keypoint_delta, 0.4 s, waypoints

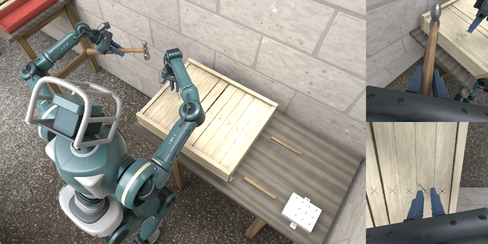R -90 1103 843, -4 100 -6, -92 -1 40, 16. L -353 1030 1027, 70 71 -1, -2 1 -100, 21. Base. Camera 1287, -4 86 51, 100 5 0

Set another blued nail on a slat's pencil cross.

R507508488513501529507502506 L500499500501498520500498479 B500500500
